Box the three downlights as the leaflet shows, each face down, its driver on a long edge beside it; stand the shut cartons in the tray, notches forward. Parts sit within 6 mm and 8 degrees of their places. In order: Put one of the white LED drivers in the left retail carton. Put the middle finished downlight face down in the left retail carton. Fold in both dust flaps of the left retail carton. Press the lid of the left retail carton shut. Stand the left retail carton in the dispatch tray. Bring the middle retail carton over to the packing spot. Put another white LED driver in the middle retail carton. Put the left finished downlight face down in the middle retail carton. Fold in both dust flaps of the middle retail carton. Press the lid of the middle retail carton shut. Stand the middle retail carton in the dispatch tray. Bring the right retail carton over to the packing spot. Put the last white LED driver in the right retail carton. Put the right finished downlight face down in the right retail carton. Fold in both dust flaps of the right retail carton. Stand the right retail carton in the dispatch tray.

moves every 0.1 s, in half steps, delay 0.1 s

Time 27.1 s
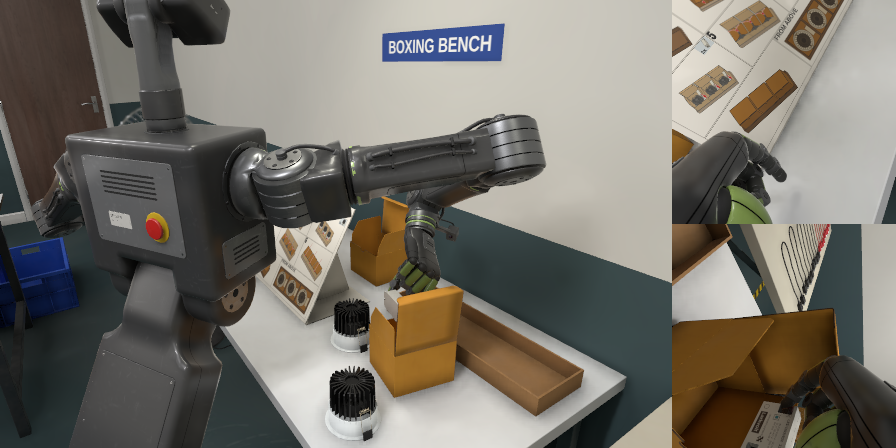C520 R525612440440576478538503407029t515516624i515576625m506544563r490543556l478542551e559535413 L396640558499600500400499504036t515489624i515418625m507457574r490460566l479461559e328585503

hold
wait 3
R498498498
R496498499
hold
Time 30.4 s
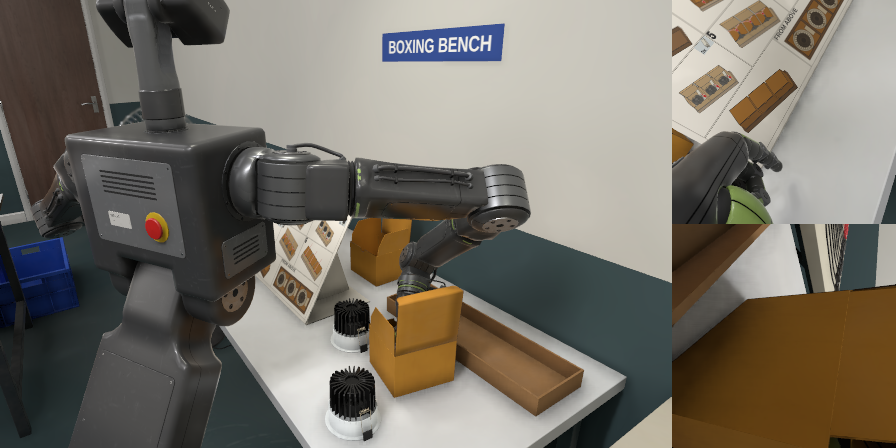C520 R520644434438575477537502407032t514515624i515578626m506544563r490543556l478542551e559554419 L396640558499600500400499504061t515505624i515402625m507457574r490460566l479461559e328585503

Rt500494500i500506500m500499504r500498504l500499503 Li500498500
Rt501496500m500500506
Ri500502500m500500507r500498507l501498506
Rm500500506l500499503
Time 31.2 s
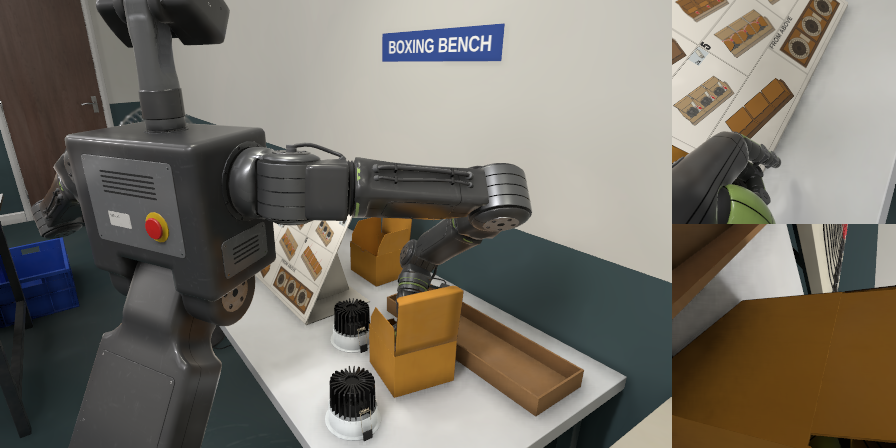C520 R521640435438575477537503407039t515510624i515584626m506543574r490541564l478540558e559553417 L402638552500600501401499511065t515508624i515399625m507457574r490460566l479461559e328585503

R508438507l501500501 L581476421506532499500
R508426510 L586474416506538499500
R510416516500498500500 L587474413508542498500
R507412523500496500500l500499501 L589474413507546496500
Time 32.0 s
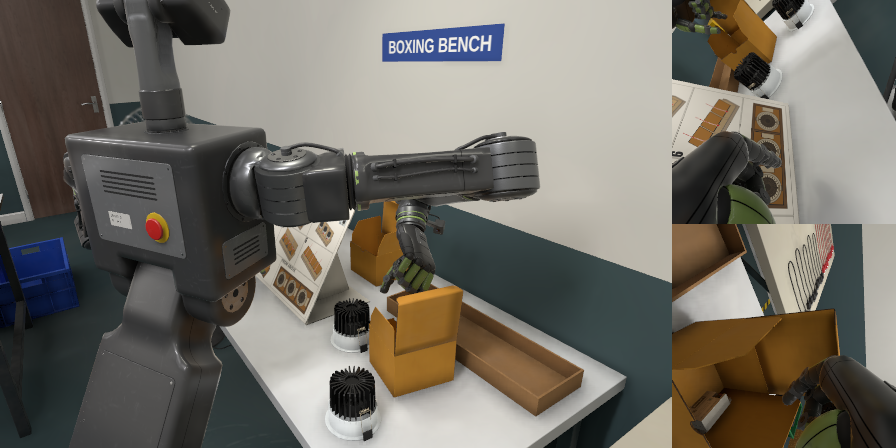C520 R524609445446578470552503415039t515510624i515584626m506544574r490541566l478539560e559542416 L438629518507599510425499566065t515508624i515399625m507457574r490460566l479461559e347596510

R489436564513434487500e470416586 L586474416504550491500
R490442557515432486500e464420571 L586474414504548491500
R490448549516434488500e463428553 L586474414503546493500
R490450547517434492500e463430535 L587474413503542493500
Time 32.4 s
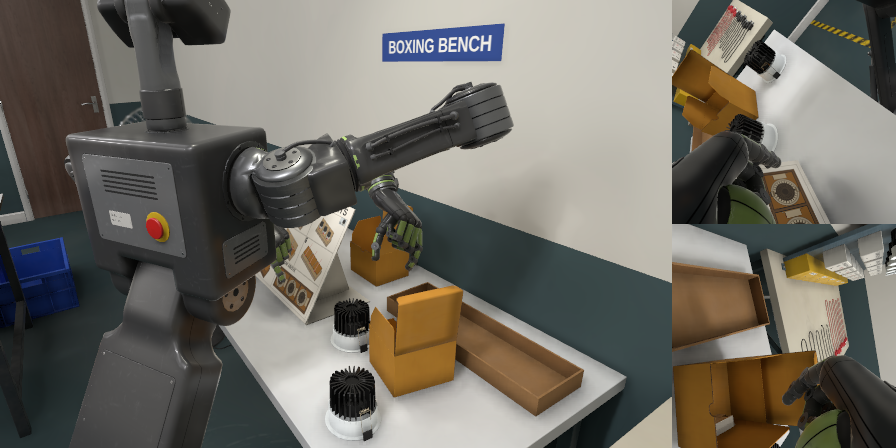C520 R523595460476587457590503457039t515510624i515584626m506544574r490541566l478539560e551520436 L460623497517598508458500591065t515508624i515399625m507457574r490460566l479461559e377603516

R491452545517434494500e472444514 L584474418503536493500
R493454542520432496500e485460497 L577476424501530494500e604490498
R492454541520432500500 L560480440499522494500e575478508
R492454541521434502500 L540486458499514496500e551480507
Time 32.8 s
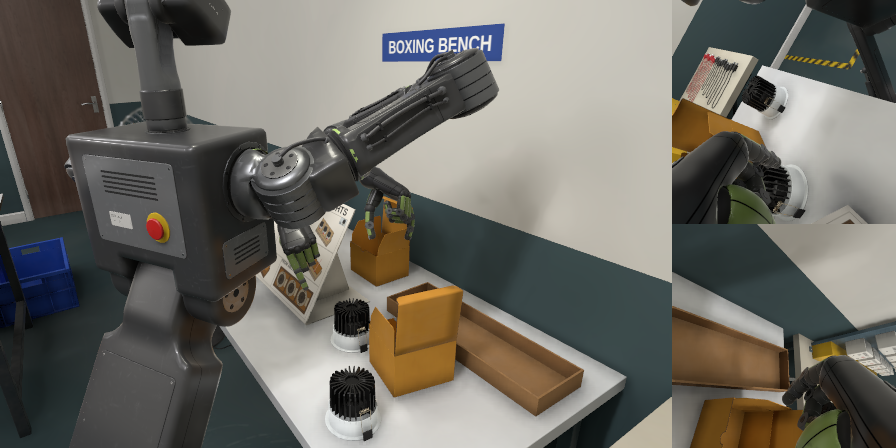C520 R523587469497593462600503501039t515510624i515584626m506544574r490541566l478539560e547512438 L475618482522597505479500598065t515508624i515399625m507457574r490460566l479461559e395602516

R493454542519434504500 L518494480500506498500e525490501
R493452542519434504500 L505496493
R493452542520434506500
R495452544517432511500
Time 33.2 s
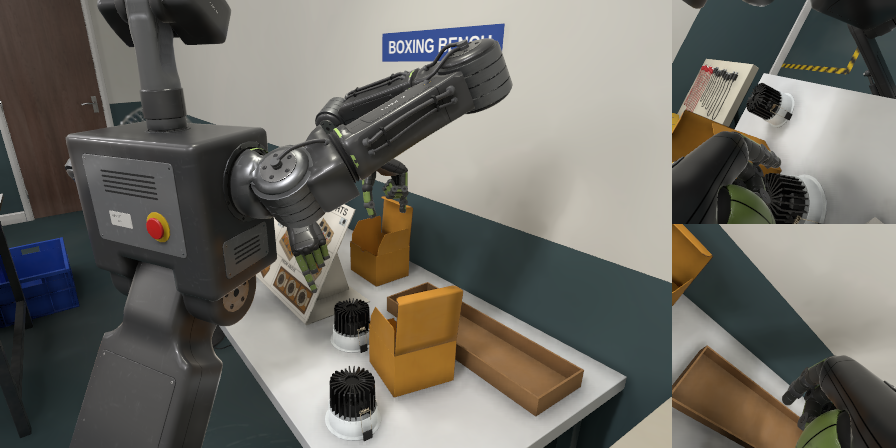C520 R523577479510597478587502549039t515510624i515584626m506544574r490541566l478539560e549509428 L480617478523597504483500599065t515508624i515399625m507457574r490460566l479461559e402599517

R498448548515432513500
R499444551516434515500
R500442555514436515500
R499440560509440514500
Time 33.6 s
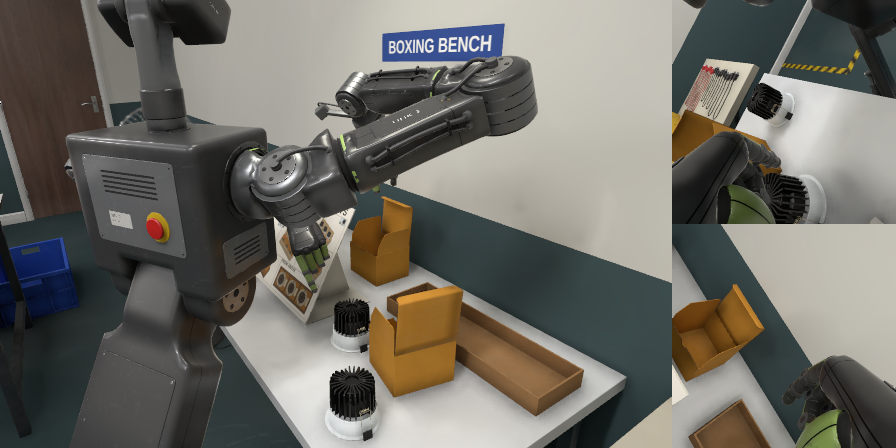C520 R523564493506600495546502589039t515510624i515584626m506544574r490541566l478539560e554516411 L480617478523597504483500599065t515508624i515399625m507457574r490460566l479461559e402599517

R499450549507454513500
R498464537506470509500
R496480519503484505500
R495490505
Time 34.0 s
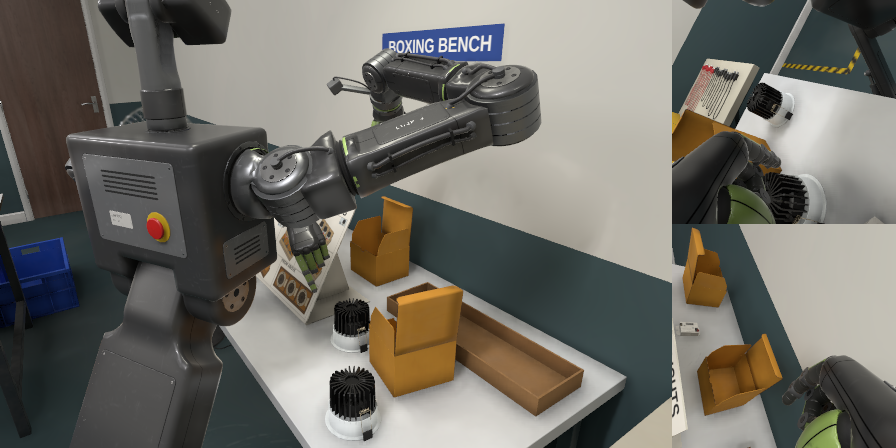C520 R523557501500600499522501598039t515510624i515584626m506544574r490541566l478539560e555518411 L480617479523597504483500599065t515508624i515399625m507457574r490460566l479461559e402599517

hold
R498498498
hold
hold
L496498501
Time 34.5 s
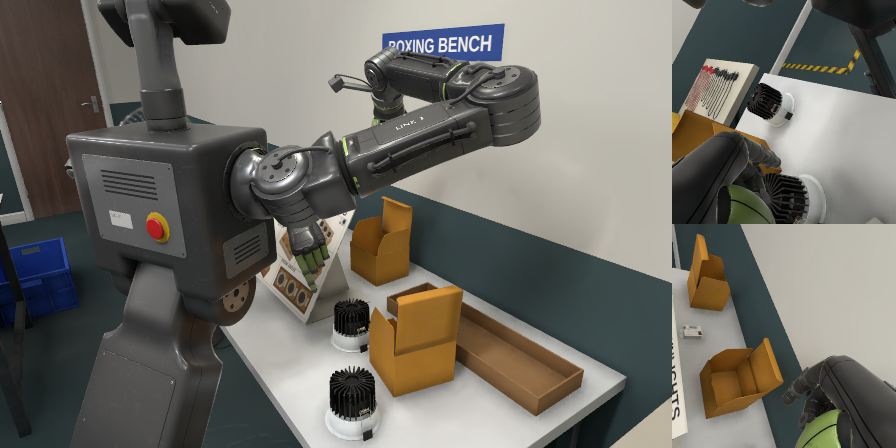C520 R523556501499600500522500598039t515510624i515584626m506544574r490541566l478539560e555518411 L480617479523597504483500599065t515508624i515399625m507457574r490460566l479461559e402599517

R494500499 L494498501
hold
hold
hold
B499499498
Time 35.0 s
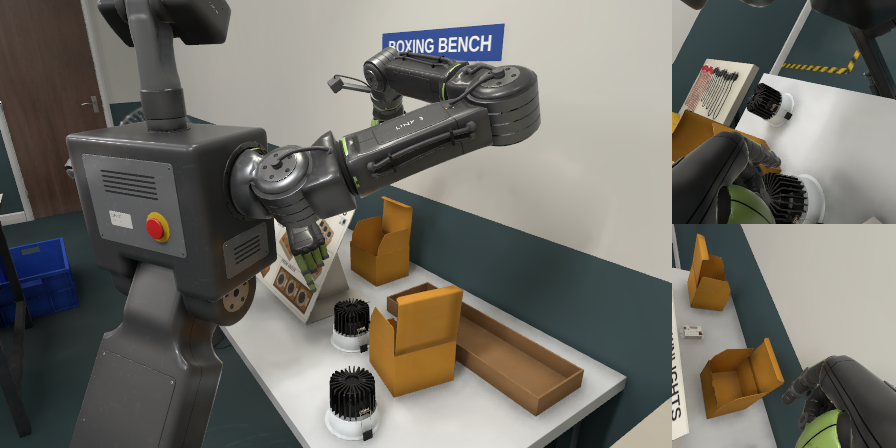C520 R523557502499600500522501598039t515510624i515584626m506544574r490541566l478539560e555518412 L479617479523597504483500599065t515508624i515399625m507457574r490460566l479461559e401599517

B496496489
B491491475
B485485461
B480480449
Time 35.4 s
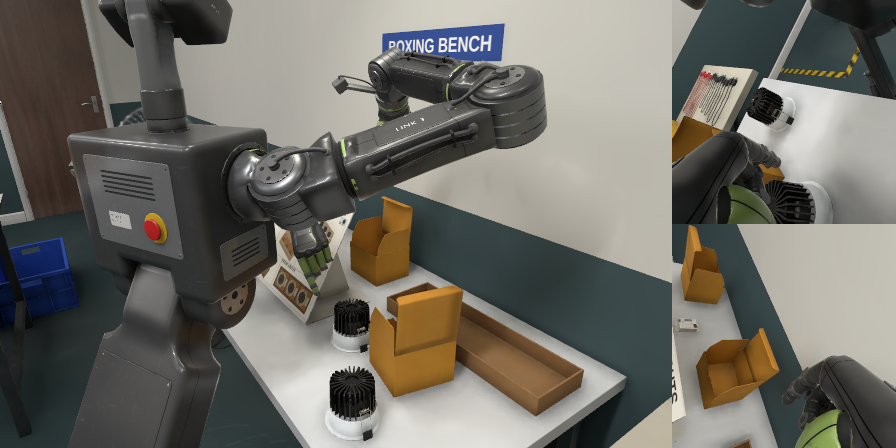C520 R527557494499600499527501596039t515510624i515584626m506544574r490541566l478539560e555518404 L482617473524597502488501599065t515508624i515399625m507457574r490460566l479461559e405599515

L502498491 B477477440
B474475433
B473474428
B473474428
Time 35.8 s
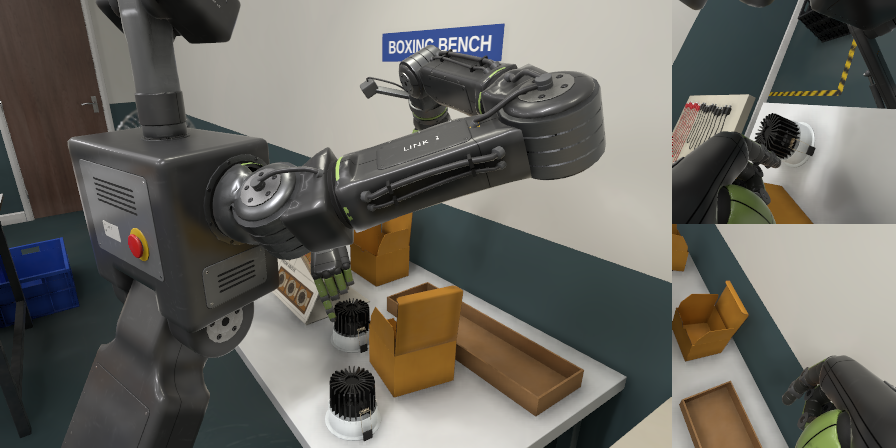C520 R543557453499600500547500588039t515510624i515584626m506544574r490541566l478539560e550518358 L495617443524597498510500600065t515508624i515399625m507457574r490460566l479461559e430599500

B473474431
B476477437
B479480445
B484484457
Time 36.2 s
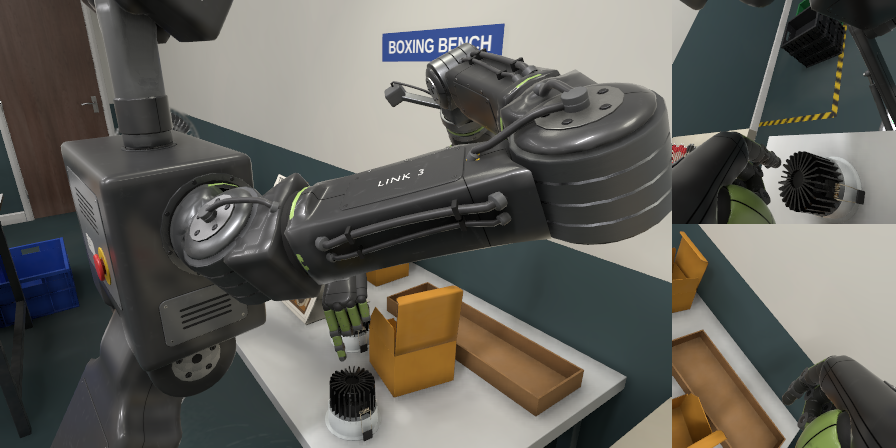C520 R549557415499600500563500577039t515510624i515584626m506544574r490541566l478539560e538518321 L500617415523597493529500596065t515508624i515399625m507457574r490460566l479461559e448599484

B489489471
B495494485
hold
hold
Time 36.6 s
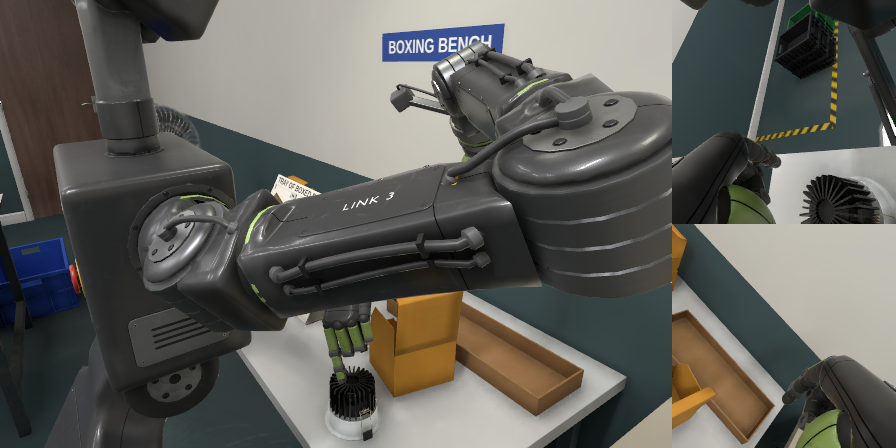C520 R549557405499600500568500574039t515510624i515584626m506544574r490541566l478539560e533517311 L501617407522597492534500594065t515508624i515399625m507457574r490460566l479461559e452599479

hold
hold
hold
hold
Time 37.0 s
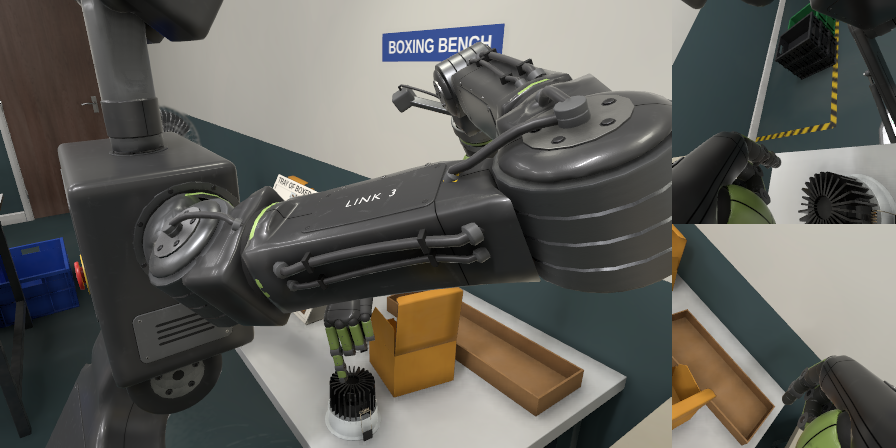C520 R550557405499600500568501574039t515510624i515584626m506544574r490541566l478539560e533518311 L501617407522597492534500594065t515508624i515399625m507457574r490460566l479461559e452599479

hold
hold
L497506503
R497498500 L494516503
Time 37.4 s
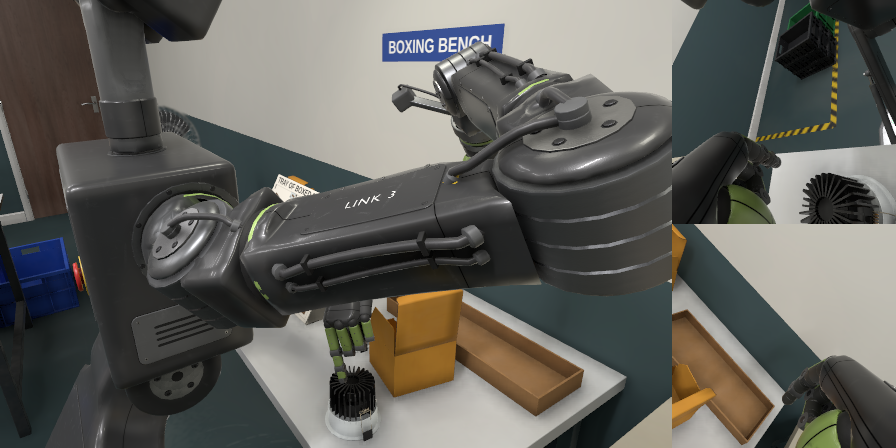C520 R550557405499600500568501574039t515510624i515584626m506544574r490541566l478539560e533518311 L501618407522597492534500594065t515508624i515399625m507457574r490460566l479461559e452600479

L493532504
L493542504
L494548503
L496548501
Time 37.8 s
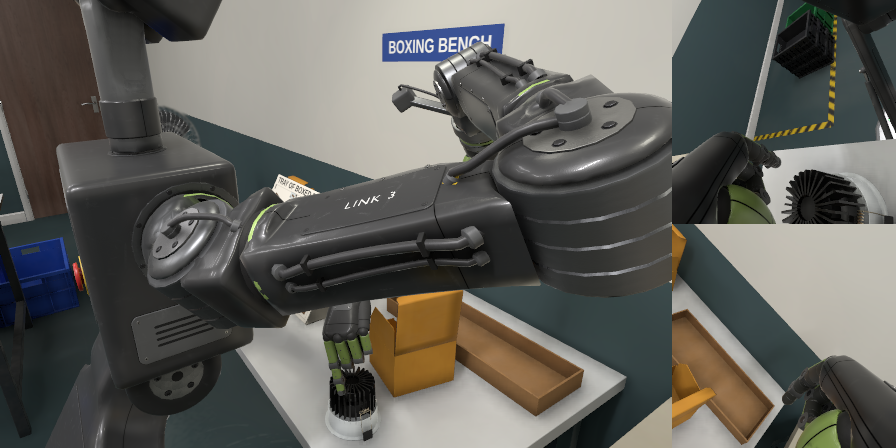C520 R550557405499600500568501574039t515510624i515584626m506544574r490541566l478539560e533518311 L500627408522597492534500594065t515508624i515399625m507457574r490460566l479461559e448603479

L499540501
L499528501
L497516500
L497508500
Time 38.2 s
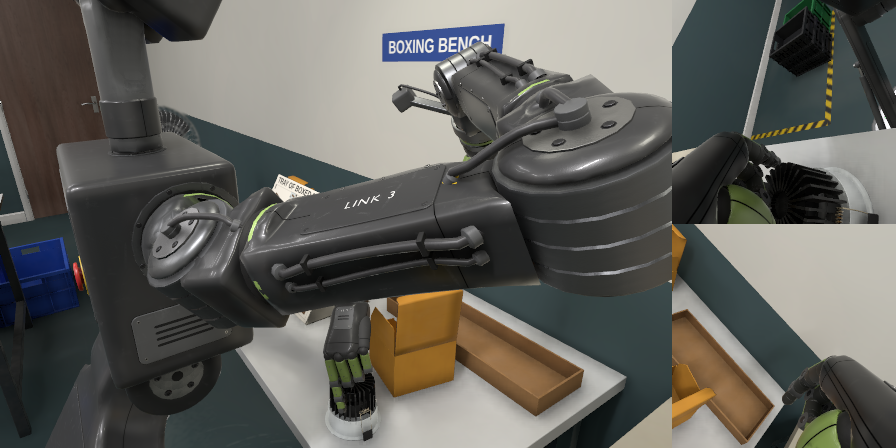C520 R550557405499600500568501574039t515510624i515584626m506544574r490541566l478539560e533518311 L500633408522597492534500594065t515508624i515399625m507457574r490460566l479461559e446604478

hold
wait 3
Lt500496500i500504500
hold
Lt500496500i500504500
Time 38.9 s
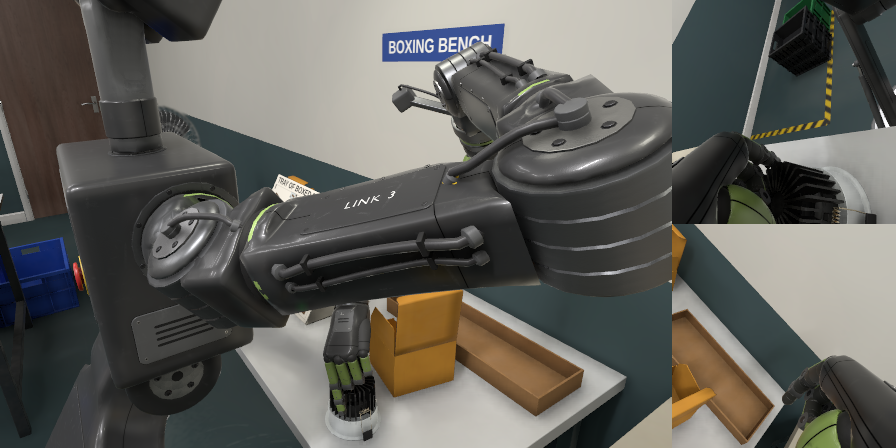C520 R550557405499600500568501574039t515510624i515584626m506544574r490541566l478539560e533518311 L500634408522597492534500594061t515505625i515402626m507457574r490460566l479461559e445605478

Lt500496500i500505500
Lt500496500i500505500
Lt500496500i500505500
Lt500496500i500499500
Lt500499500
Lt501488501i501514501m500500499r500500499l500500499
Lt501474499i502529499m500500497r500500497l500500497
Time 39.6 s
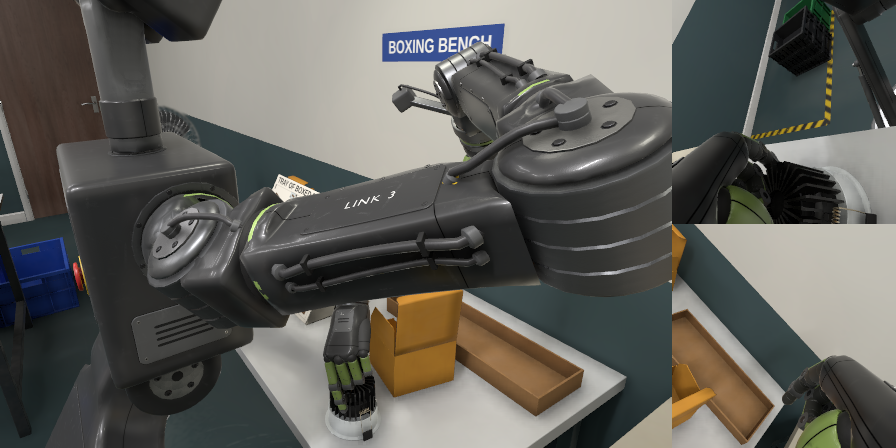C520 R550557405499600500568501574039t515510624i515584626m506544574r490541566l478539560e533518311 L500634408522597492534500594051t515498625i515407626m507456574r490460566l479461559e445605478

Lt502463496i503539495l501500497
L497492500t502463496m500500497r500500497
L496484501t502462495m500500497r500500497l501499498
L497466500m500500497l500500498
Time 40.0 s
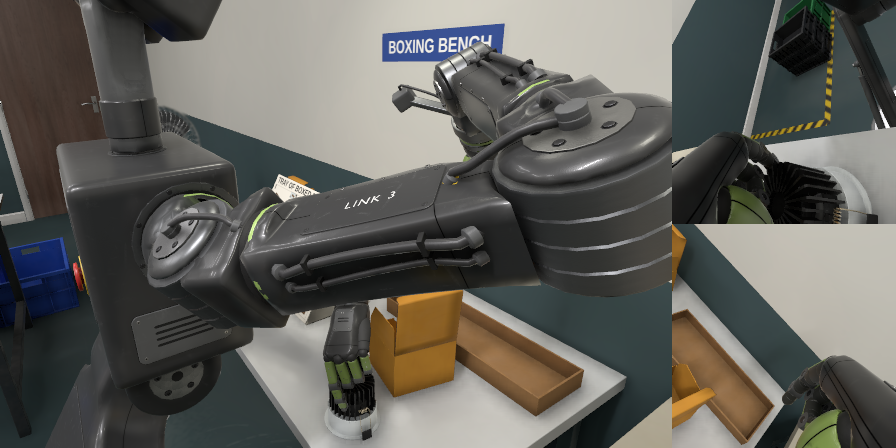C520 R550557405499600500568501574039t515510624i515584626m506544574r490541566l478539560e533518311 L500633408522597492534500594049t516497625i515410626m507456570r490460562l479460556e445604478

L493448498i503537495m500500497r500500497l500500498
L486422494t501463495m500500497r500500497l500500498
L479404492
L475390496499498499500m500500497r500499498l500499498
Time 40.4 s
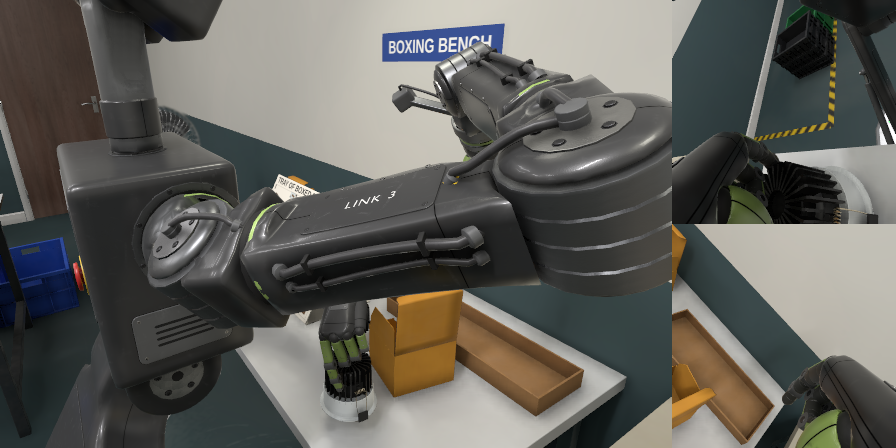C520 R550557405499600500568501574039t515510624i515584626m506544574r490541566l478539560e533518311 L498618407523597492534500594049t515497625i516409626m507456566r491460559l479460553e451600480

L473382506500496500500e542442529
L478382523500494500500e539432537
L491388543500490500500t503463495m500499498r499499498l500499499
L508404566500484500500
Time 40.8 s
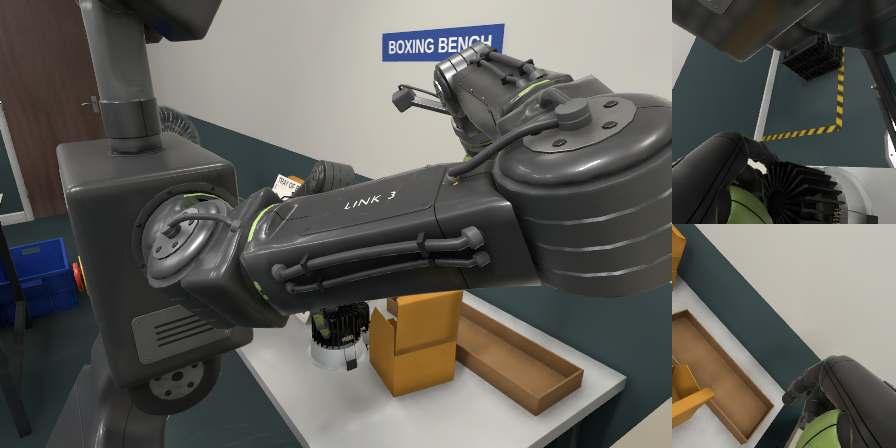C520 R550557405499600500568501574039t515510624i515584626m506544574r490541566l478539560e533518311 L494593411524597493529500596049t515497625i516409626m507456564r490459557l479459552e458588486

L524422581500480500500
L544446590499480501500
L561474591500480503500
L577502582501482501500
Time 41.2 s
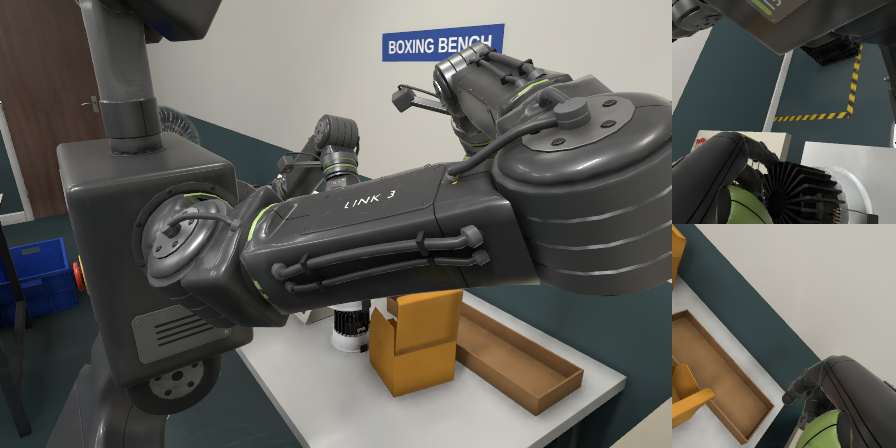C520 R550557405499600500568501574039t515510624i515584626m506544574r490541566l478539560e533518311 L504581430523597496515501599049t515497625i516409626m507455562r490458556l478458551e456579494

L589522568501484499500
L590540546500490497500
L585548525501494499500
L566542510
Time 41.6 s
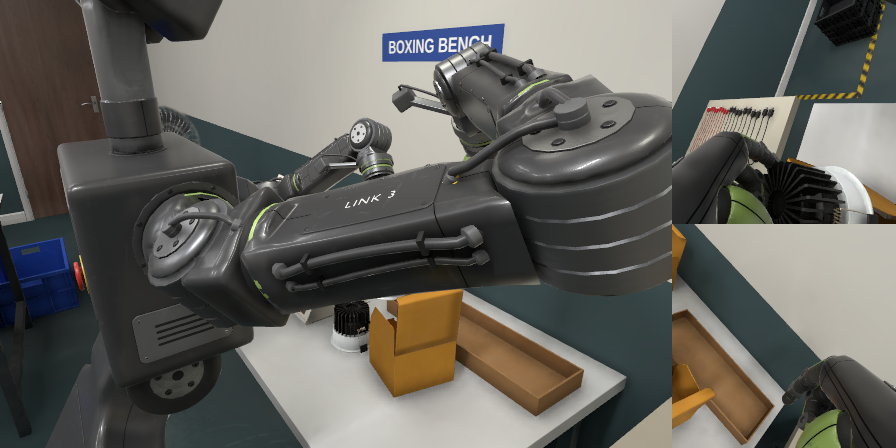C520 R550557405499600500568501574039t515510624i515584626m506544574r490541566l478539560e533518311 L524590441523597498506501600049t515497625i516409626m507455562r490458556l478458551e459578493

L541528501
L517514498
hold
hold
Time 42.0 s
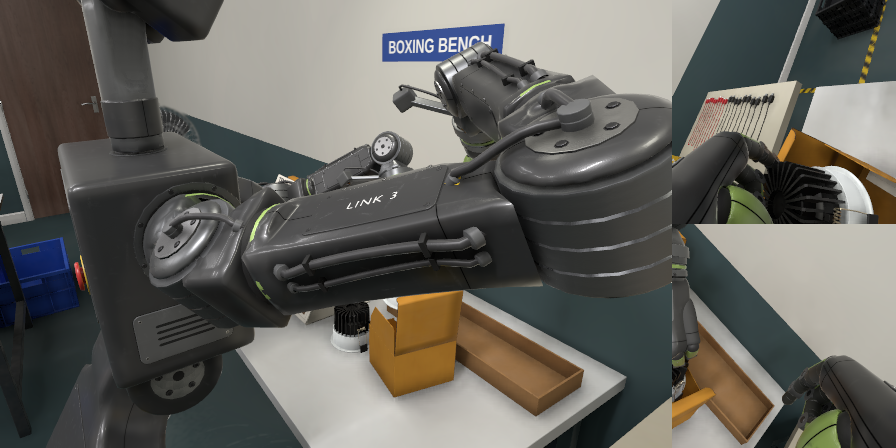C520 R550557405499600500568501574039t515510624i515584626m506544574r490541566l478539560e533518311 L530594442523597499506500600049t515497625i516409626m507455562r490458556l478458551e461578490

hold
L499506499499500499500
L502518496499498499500
L505532493499498499500
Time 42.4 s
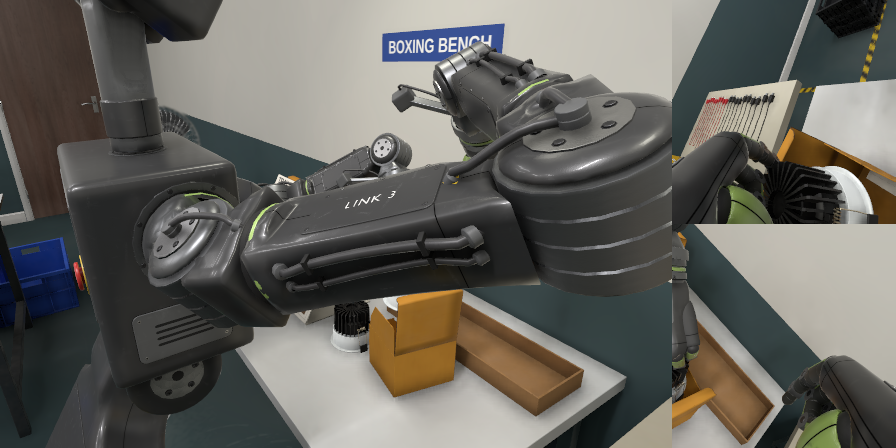C520 R550557405499600500568501574039t515510624i515584626m506544574r490541566l478539560e533518311 L530595441524597498506500600049t515497625i516409626m507455562r490458556l478458551e461579490

L506544492499498496500
L505552493
L503554494
L503550497500502500500
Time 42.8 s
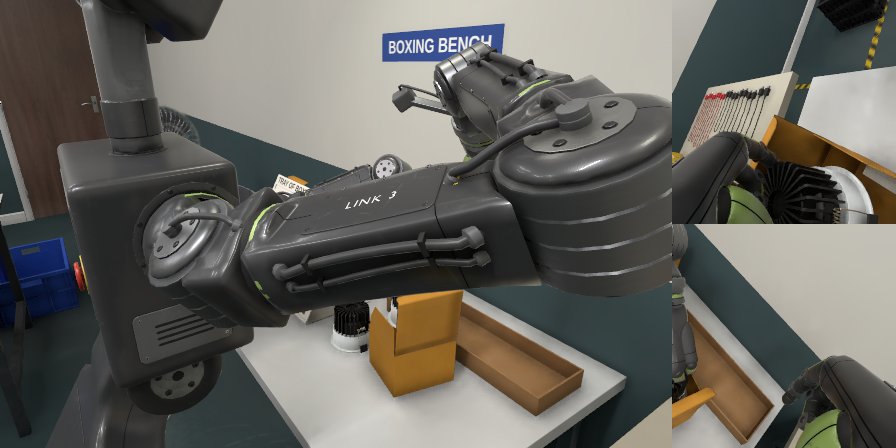C520 R550557405499600500568501574039t515510624i515584626m506544574r490541566l478539560e533518311 L532608440526597498504501600049t515497625i516409626m507455562r490458556l478458551e458585488

L503544500500508500500t504463495r500499500
L506538503499518499500
L507532505499526499500
L504530504500534500500
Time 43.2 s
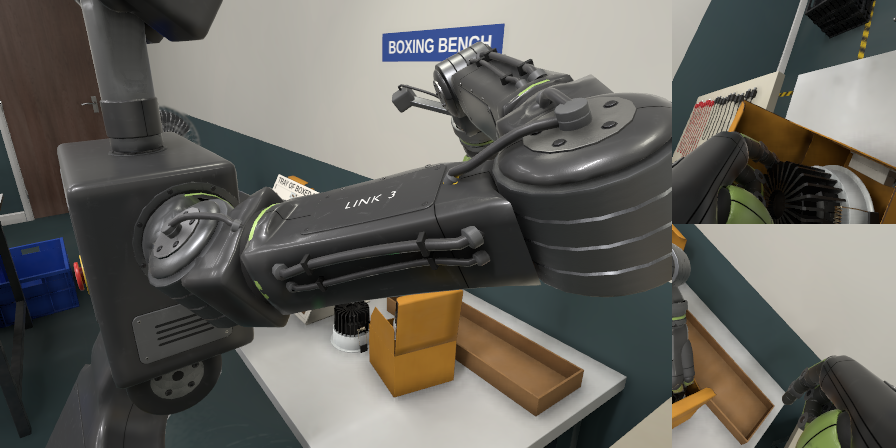C520 R550557405499600500568501574039t515510624i515584626m506544574r490541566l478539560e533518311 L533616440525597495514501599049t517497625i516409626m507455562r490458556l478458551e459587486

L503528503500536500500
L500530503500532500500
L499532501500526500500
L497534500500518500500t501463495
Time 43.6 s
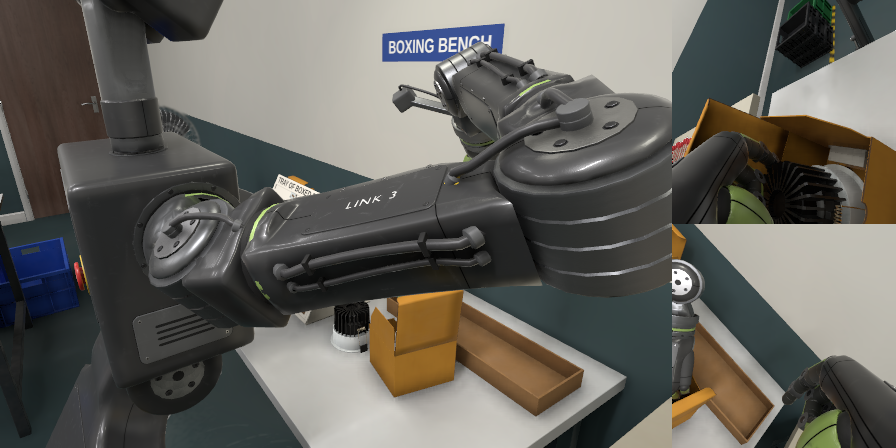C520 R550557405499600500568501574039t515510624i515584626m506544574r490541566l478539560e533518311 L534625440523597489540501592049t518497625i516409626m507455562r490457556l478458551e465585481

L496536501500510500500
L496534501
L497528500
L497518500
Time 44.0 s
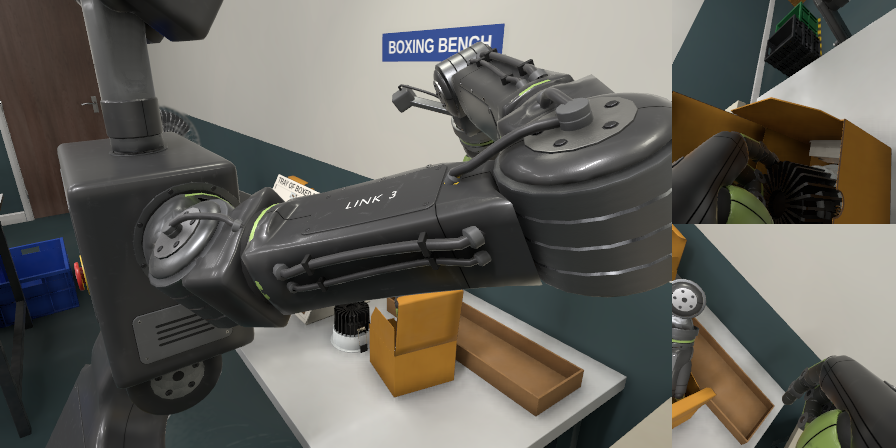C520 R550557405499600500568501574039t515510624i515584626m506544574r490541566l478539560e533518311 L534633440522597487544502590049t518497625i516409626m507455562r490457556l478458551e465587478

L497508500
L497500500t500463495
hold
hold
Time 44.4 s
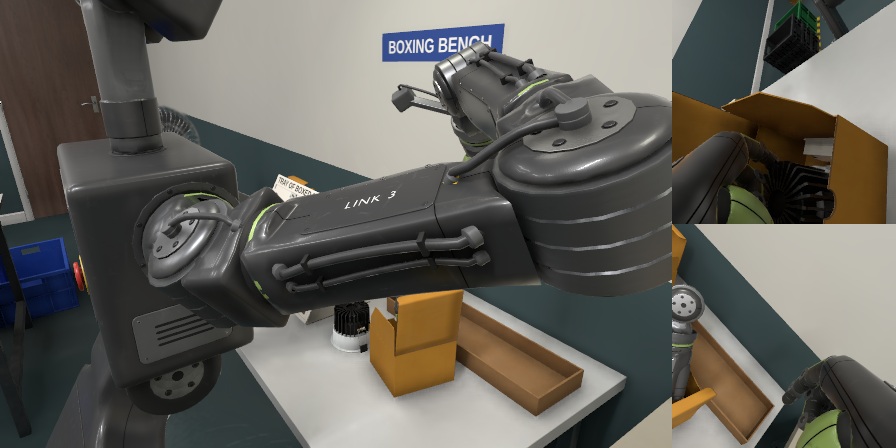C520 R550557405499600500568501574039t515510624i515584626m506544574r490541566l478539560e533518311 L534634440522597488544501590049t517497625i516409626m507455562r490457556l478458551e465587478

hold
L499500501t500481500i500519500
Lt501500500i500501500
Lt500502500i500498500
Lt500504500i500496500
Lt500503500
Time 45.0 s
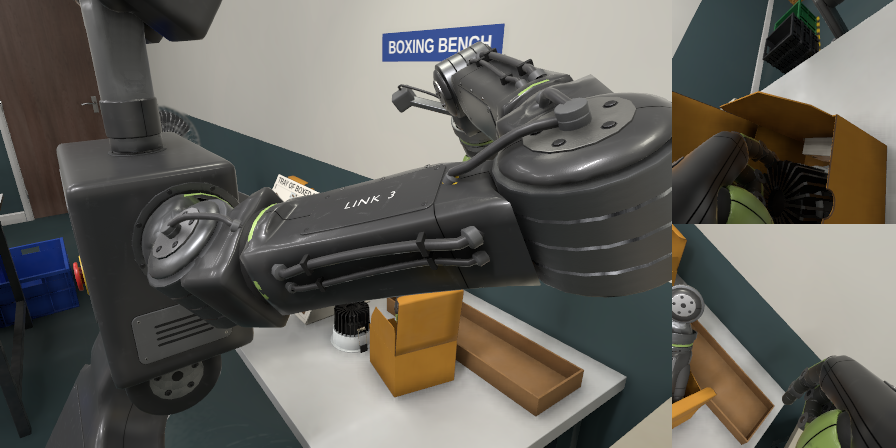C520 R550557405499600500568501574039t515510624i515584626m506544574r490541566l478539560e533518311 L534634440522597488544501590054t516499625i516406626m507455562r490457556l478458551e465587478

hold
R494504503501498499500 L496492501m500500501
R493518507503496500500 L494484500t500501500m500501505r500501504l500502504
R491542511506492500500 L497466500t499501500m500502507l500501503
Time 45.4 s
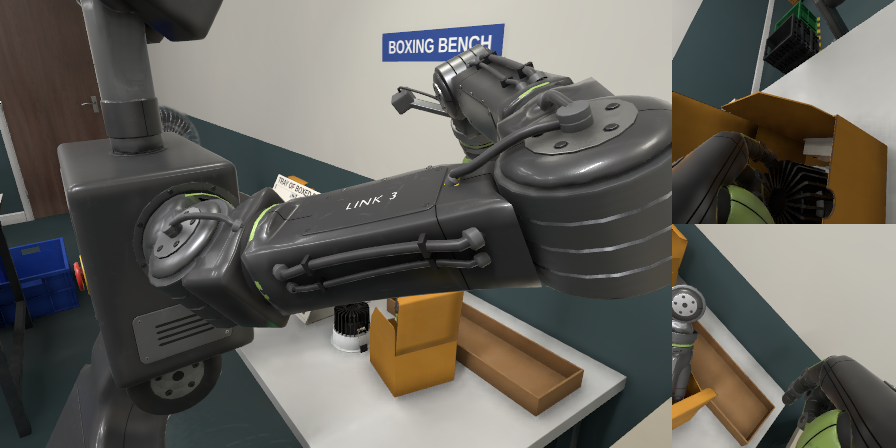C520 R550558406499600501567500574039t515510624i515584626m506544574r490541566l478539560e533518311 L534634440522597488544501590056t517501625i516404626m507455563r490458556l478459551e465587478

R488568516511484501500 L497448500500502500500i499500500m500502507r500503504l500502506
R486586521517478501500 L493432501t499501500m500500506r500501505l501501504
R485592522520476504500 L489420499501498499500m500499504l501501504e504466529
R485594522520476504500 L483422505503490503500m500499503r500499503e495462539
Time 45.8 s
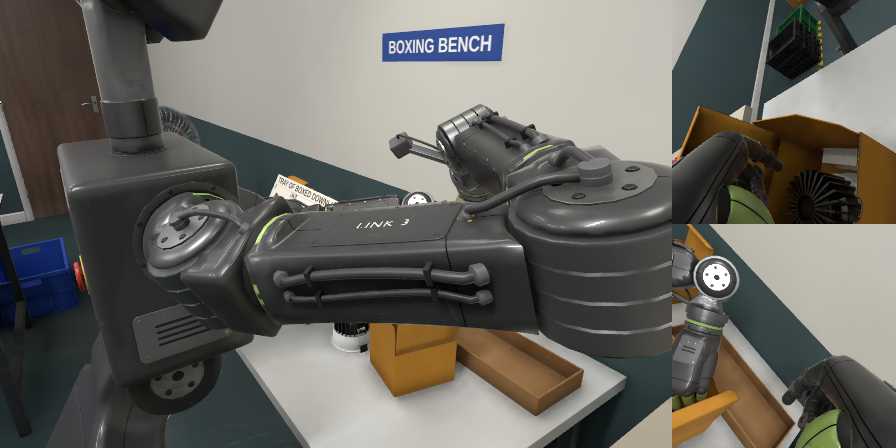C520 R547576410496599511555492583039t515510624i515584626m506544574r490541566l478539560e535529308 L533619440523597488544500590057t516503625i515404626m507457572r490460563l479461558e465582482

R486592523520478504500e506542497 L474442513504478507500r500500502e485478537
R486576521514484504500 L472466520505462512500r500500502l500500501
R491552514510490502500 L480482526508446517500
R494530508506494500500 L489488529507436523500
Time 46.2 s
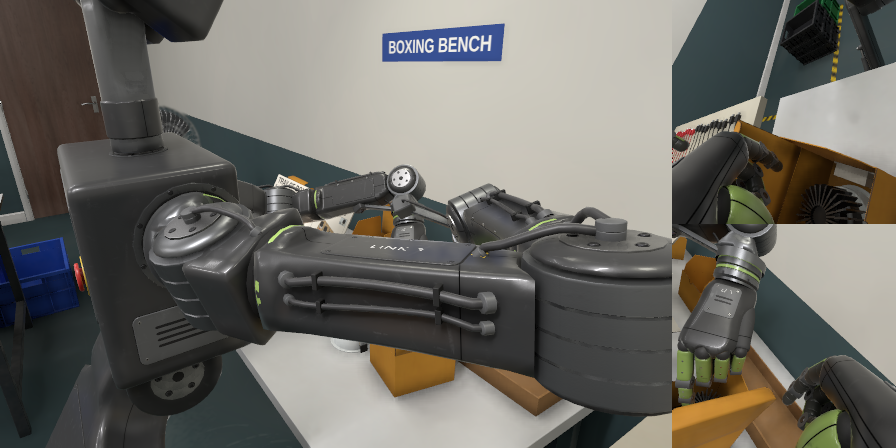C520 R545593415492597521544485588039t515510624i515584626m506544574r490541566l478539560e536536308 L528611444516599498518499598057t516503625i515404626m507457574r490460566l478461560e460580490

R497510503 L496484528506432524500
L502478526503432524500
L507474523500432524500
L509474522497432524500e498496504
